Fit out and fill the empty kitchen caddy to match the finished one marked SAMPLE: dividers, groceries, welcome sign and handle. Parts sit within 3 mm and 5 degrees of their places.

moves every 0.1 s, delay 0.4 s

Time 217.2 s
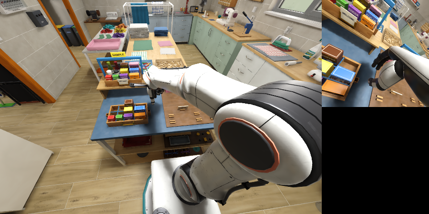C549 R491634387498600497504503600044t522534677i534600678m509599678r486557594l469555585e534529269

R551498520501513498500
R551498520502513498500
R551498520502513498500
R551497519501514498500
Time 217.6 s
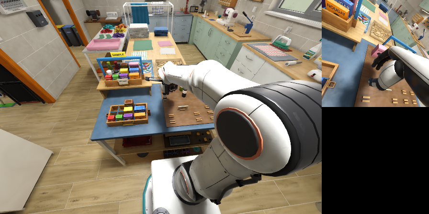C549 R513633395498600497521503598044t522534677i534600678m509599678r486557594l470555585e534529270

R552497520501514498500
R551498520501514498500
R551498519501513498500
R551498520502513498500
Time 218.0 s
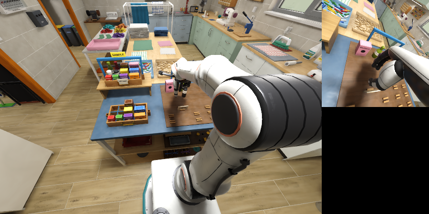C549 R536632404498600499539502592044t522534677i534600678m509599678r486557594l470555585e534530275

R551497520502513498500
R551498520501513498500
R550498519501512498500
R552498520501511498500
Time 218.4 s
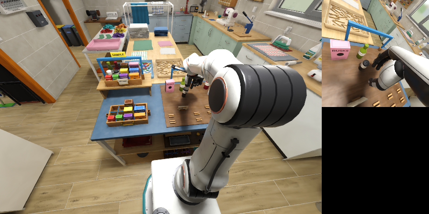C549 R558632412498600499557501582044t522534677i534600678m509599678r486557594l470555585e536531284

R552498520501510498500
R550500519501509498500
R549501519501509498500
R547504519501507498500
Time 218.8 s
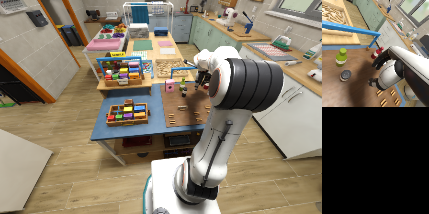C549 R580631420499600500571500570044t522534677i534600678m509599678r486557594l470555585e540534295

R542507517501505498500
R531510512502503498500
R518511507
R508507503
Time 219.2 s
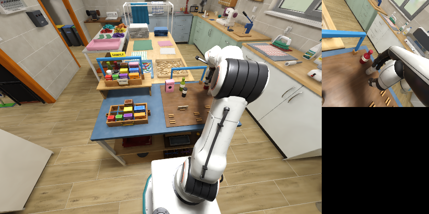C549 R602632428500600500580500560044t522534677i534600678m509599678r486557594l470555585e547540307

hold
hold
hold
hold
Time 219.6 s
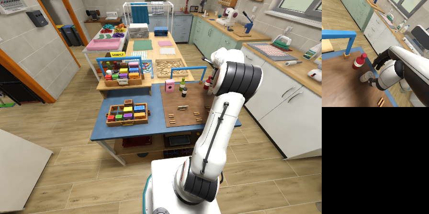C549 R614636433501600501582499558044t522534677i534600678m509599678r486557594l470555585e553546315

hold
R498498499
hold
hold
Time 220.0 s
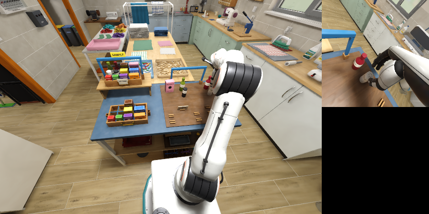C549 R614636433502600501582498558044t522534677i534600678m509599678r486557594l470555585e553547315

hold
R499505498
R498511497
R498515498
R499515498
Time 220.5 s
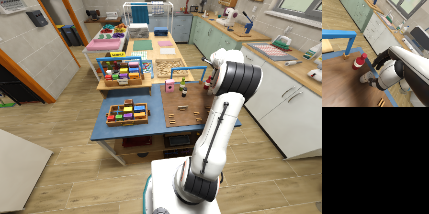C549 R614636433502600502582498558044t522534677i534600678m509599678r486557594l470555585e553546315

R500513499
R500510499
hold
R499501498
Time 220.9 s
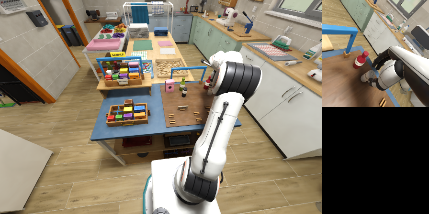C549 R614641432502600501582498558044t522534677i534600678m509599678r486557594l470555585e553547316

hold
R500499499499500500500
hold
hold
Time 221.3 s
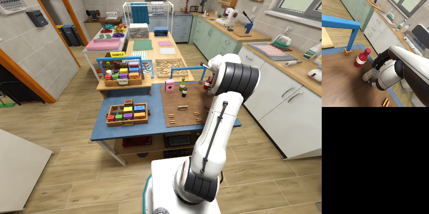C549 R614645432502600501582498558044t522534677i534600678m509599678r486557594l470555585e554548317

Rt500504500i500496500m500497500
Rt500506500i500493500m500495500
Rt500506500m500495500
Rt500506499i500493499m500495500
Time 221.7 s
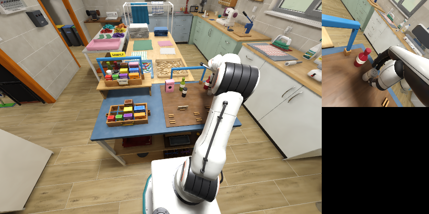C549 R614645432502600501582498558044t522534677i534600678m509599678r486557594l470555585e554548317

Rt500505499i500493499m500495500
Rt500500499i500498500m500495500
Rm500499500
Rt501509498i499496499m500498499r500500498l500500499
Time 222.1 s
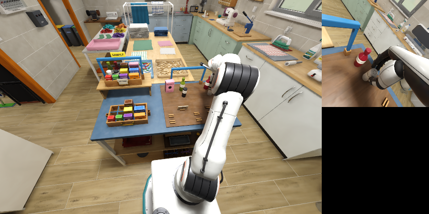C549 R614645432502600501582498558034t522539677i534594679m509595678r486557594l470555585e554548317

R499499499t501517497i499493498m500496498r500500496l501500496
Rt501516497m500495498r500500496
R499497499i499492498m500494498r500500496l501501496
R498488499r500500496l501501496
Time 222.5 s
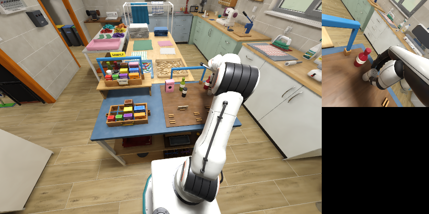C549 R614645432502600501582498558031t521538677i534591679m509591678r486557594l470555585e554548317

R495477498r500500496
R486467494t501515496i498491497m499493497r500501496l500501497
R475463490r500501496l500501497
R463466487t502517496i498490497m499492497r500501496l500501497
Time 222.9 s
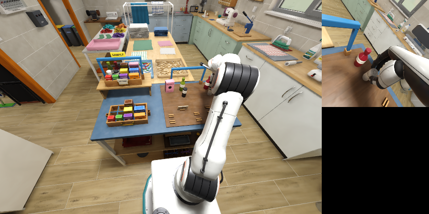C549 R614645432502600500582498558028t521542676i534591678m509592678r486557590l470556581e554548317

R455474485t502519495i499489497m500491497r500501496l500501497
R450482483t502520494
R449487482r499502498l500501498
R449491482
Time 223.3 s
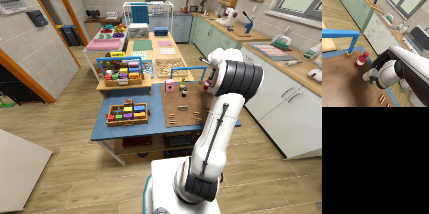C549 R608633430502600501582498558028t521541677i534591678m509591678r486557585l470557576e550543312

R448493482
R449494482r500502499
R449494482
R448495481499500501500
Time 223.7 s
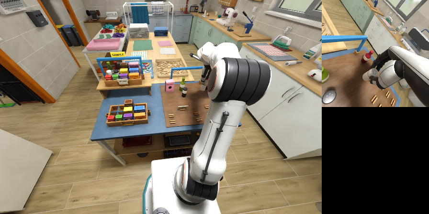C549 R588625424502600502582497558028t521542676i534591678m509591678r486558581l469559573e542537301

R448495481
R448495482
R448495482
R448495482
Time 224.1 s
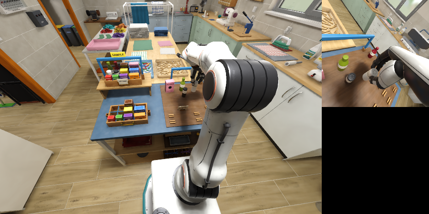C549 R565622417502600502582497557027t521542676i534591678m509591678r486561580l469559572e536533293

R448494482
R449495482
R449495482
R448495482
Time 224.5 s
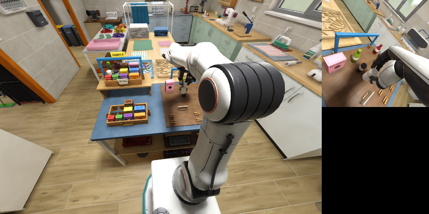C549 R543620410502600502582497557027t521542676i534591678m509591678r486561580l469559572e532532287

R449495482
R448496482
R449496483
R449495483
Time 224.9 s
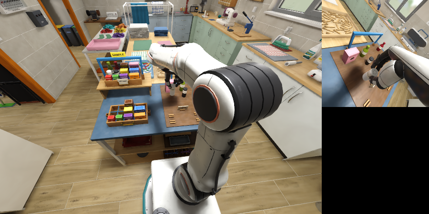C549 R520618403502600502582497557027t521542676i534591678m509591678r486561580l469559572e528531284

R449494482
R449495482
R449495482
R449495482
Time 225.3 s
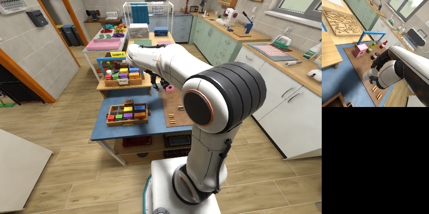C549 R498616396502600502582497557028t521542676i534591678m509591678r486561580l469559572e524532285

R450495483
R449495483
R449496482
R450496482500500501500
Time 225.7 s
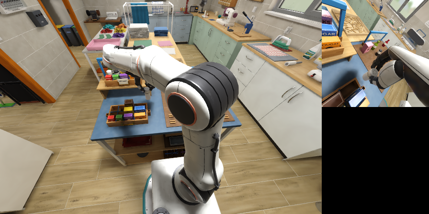C549 R475614389502600501582497557028t521542676i534591678m509591678r486561580l469559572e516534288

R450497483t503519495
R449501483
R451506483
R452513483
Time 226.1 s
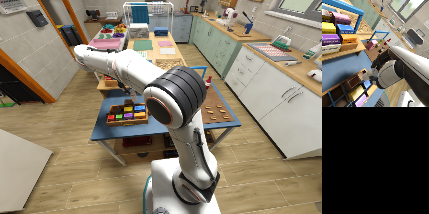C549 R453612382502600501582498557028t521542676i534591678m509591678r486561580l469559572e506538291

R457520485
R467529488
R478534492
R489531496
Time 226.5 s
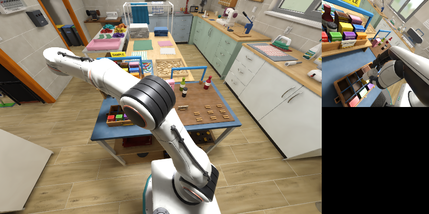C549 R431612375502600501582497557028t522542676i534591678m509591678r486561580l469559572e491546294

R497523498
R501512499
hold
hold
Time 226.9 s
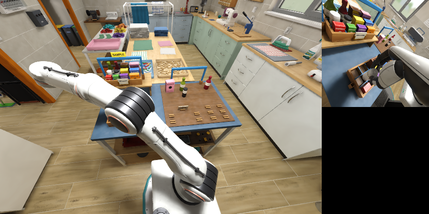C549 R416624371502600501582497557028t522542676i534591678m509591678r486561580l469559572e480555296

R501498499500500501500
hold
R501502499
R501508499500501500500
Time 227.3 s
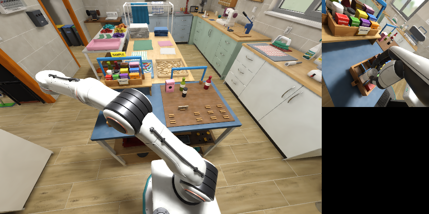C549 R415631370502600501582498557028t522542676i534591678m509591678r486561580l469559572e479556297

R501513499
R501516499
R501516499
R501516499
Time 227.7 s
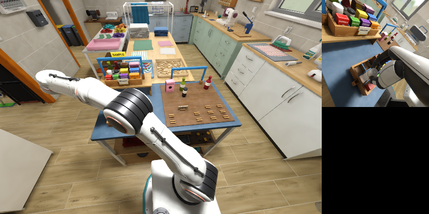C549 R414631370501600501582499557028t522542676i534591678m509591678r486561580l469559572e480556297

R501515499
R501515499
R501511499
R502506499
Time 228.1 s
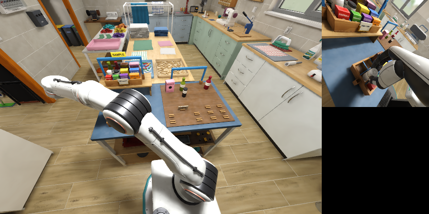C549 R414638370501600501583499556028t522542676i534591678m509591678r486561580l469559572e478557297

R502501499
hold
R501499500
hold
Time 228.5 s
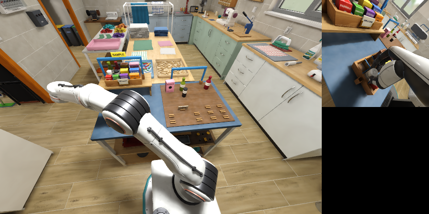C549 R414645370501600501583499556028t522542676i534591678m509591678r486561580l469559572e477558298

hold
R501499499
hold
R502499499
Rt501519495i497488497
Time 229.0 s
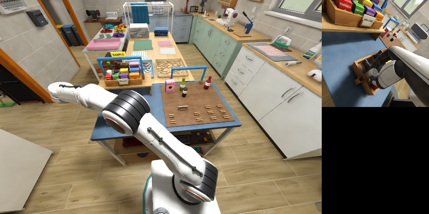C549 R414645370501600501583499556028t522542676i534591678m509591678r486561580l469559572e477558298

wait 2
R502500499t501510497i499494498m500495498
Rt501500500i501500500m501500500
Rt500499500i501501500m500501500
Rt500499500i500502500m500502500
Rt500499500i500502500m499502500
Rt500498500i500503500m500503500
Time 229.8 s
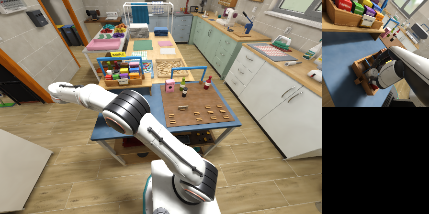C549 R415645370501600501583499556028t522542676i533591678m509591678r486561580l469559572e478558298

Rt500495500i500506500m500505500r500499502l500500503
Ri500504500r500497509l500498505
Rt499498500r500499507l501497509
Rr500499504
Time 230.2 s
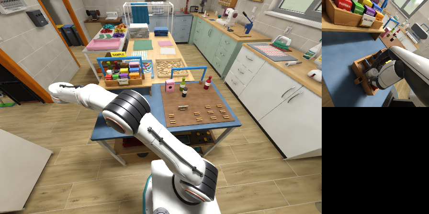C549 R415646370501600501583499556033t522539677i534594678m509593678r486561580l469559572e478558298

Rr500500503l500501504
Ri499500500l500500503
R501495499r500500503
R501488499r500500503l501499503
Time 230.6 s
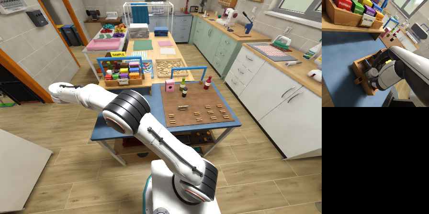C549 R415646370501600501583499556042t522535677i534598678m509598678r486559587l469556579e478558298

R501483500r500500503
R501482500
R501486499r500499502
R501493499
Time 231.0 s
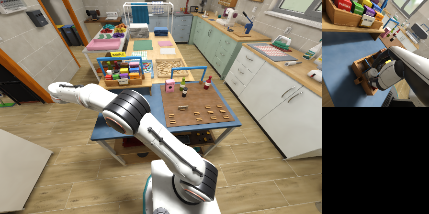C549 R415645370501600501583499556041t521535677i533598678m509598678r486558590l469556583e478558297

hold
hold
hold
R507490501t500498500i500501500m500501500
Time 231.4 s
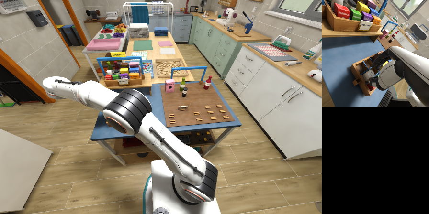C549 R415638370501600501583499556041t521535677i533598678m509598678r486558593l470556585e479557297

R514483505
R527480510500498500500
R538485515500496500500m500501500
R546489518500494500500
R549492518500492499500
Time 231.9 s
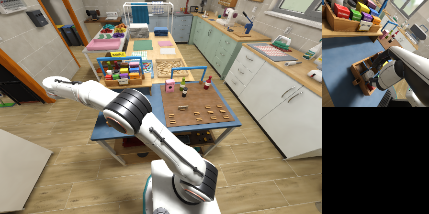C549 R416637370501600501582499556042t521535677i533598678m509598678r486557594l470556585e480556297

R549495518501491499500
R550497519501490499500
R549498519501489499500
R549499519501489499500
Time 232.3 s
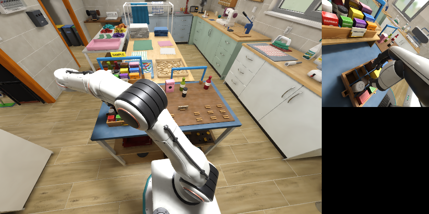C549 R430631376501600501579499561044t521534677i533599678m509599678r486557594l470556585e491546295

R549499519501488499500
R549499519502487499500
R550499519502487499500
R550499519502487499500
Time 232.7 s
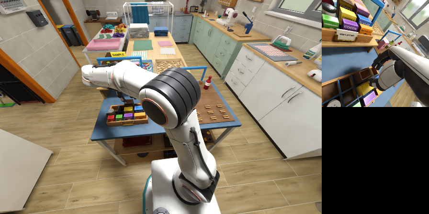C549 R451630384501600501568498573044t521534677i533599678m509600678r486557594l470556585e507537291

R550499519502486499500
R549499519502486500500
R550499519502487500500
R550499519502487499500
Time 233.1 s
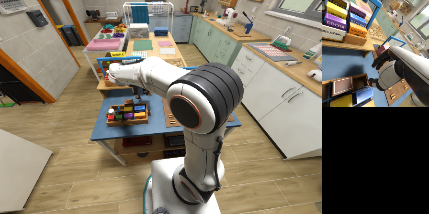C549 R472630393502600502553497585044t521534677i533599678m509600678r486557594l470556585e520532285

R550499519502487499500
R550499520502487500500
R547499518502489500500
R545499518502490500500
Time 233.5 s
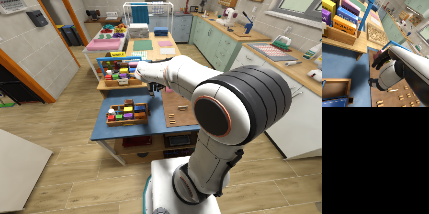C549 R494630401501600504534496594044t521534677i533599678m509600678r486557594l470556585e529530279

R541499517501491500500
R541499516502492500500
R539500516502492500500
R541501516501493500500
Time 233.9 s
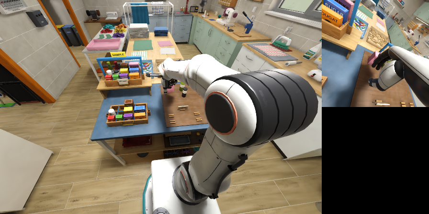C549 R514631409501600505515495599044t521534677i533599678m509600678r486557594l470556585e532530278

R542503518501493500500
R541506518501494500500
R539508518501495499500
R530510515
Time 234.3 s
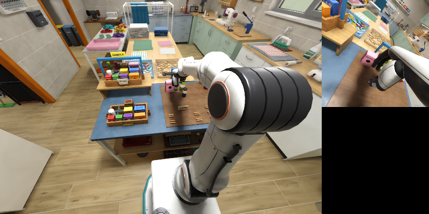C549 R532631416500600507501493600044t521534677i533599678m509600678r486557594l470556585e535531283

R519512510501499500500
R508508504
R503503501
hold
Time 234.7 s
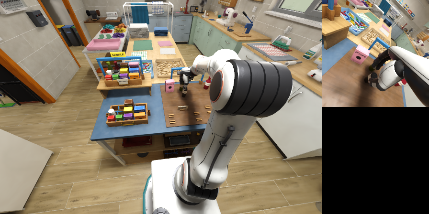C549 R549633424499600507492493599044t521534677i533599678m509600678r486557594l470556585e540533293

hold
hold
hold
R499498499
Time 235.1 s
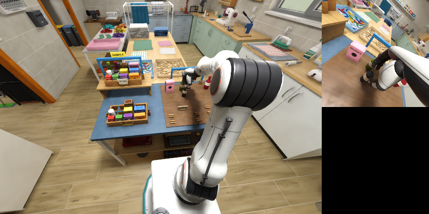C549 R555637427499600507491493599044t521534677i533599678m509600678r486557594l470556585e542535297

R498498499
hold
hold
hold
R501504500501499500500
